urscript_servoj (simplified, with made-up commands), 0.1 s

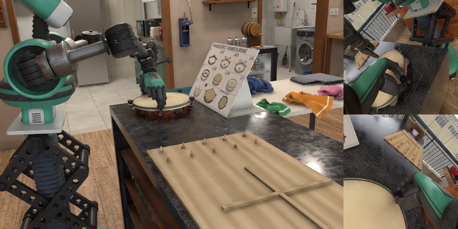R joints 111 5 -112 86 93 -107 156, 462 -33 66, 1 -3 -100, 16 -99 3, 16, tips 16 32 124, 23 63 125, 7 64 125, -10 43 56, -22 42 51. L joints 108 61 -111 91 136 -80 -92, 439 241 66, -2 -3 -100, 40 91 -4, 17, tips 15 -31 124, 23 -66 125, 6 -62 124, -10 -43 56, -22 -42 51. Torso joints 280. Base. Camera 258 -1365 444, 18 94 -30, 98 -20 -6
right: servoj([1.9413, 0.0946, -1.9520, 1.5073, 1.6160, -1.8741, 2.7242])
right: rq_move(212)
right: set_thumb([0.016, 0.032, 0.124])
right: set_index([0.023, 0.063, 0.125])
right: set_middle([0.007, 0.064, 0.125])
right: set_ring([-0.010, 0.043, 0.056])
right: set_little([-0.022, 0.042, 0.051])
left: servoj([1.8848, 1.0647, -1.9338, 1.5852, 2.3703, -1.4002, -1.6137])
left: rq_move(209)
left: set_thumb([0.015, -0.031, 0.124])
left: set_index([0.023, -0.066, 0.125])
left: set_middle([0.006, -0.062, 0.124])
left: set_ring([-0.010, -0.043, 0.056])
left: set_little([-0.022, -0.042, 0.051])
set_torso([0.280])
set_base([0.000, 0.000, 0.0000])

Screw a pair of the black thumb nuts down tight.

right: servoj([1.9452, 0.0966, -1.9490, 1.5103, 1.6159, -1.8761, 2.7197])
right: rq_move(247)
right: set_thumb([0.016, 0.033, 0.123])
right: set_ring([-0.010, 0.043, 0.055])
left: servoj([1.8889, 1.0713, -1.9318, 1.5895, 2.3698, -1.4003, -1.6049])
left: rq_move(246)
left: set_thumb([0.015, -0.032, 0.124])
left: set_index([0.023, -0.065, 0.125])
left: set_middle([0.006, -0.061, 0.124])
left: set_ring([-0.011, -0.043, 0.056])
left: set_little([-0.021, -0.042, 0.051])
set_base([0.000, 0.000, -0.0002])
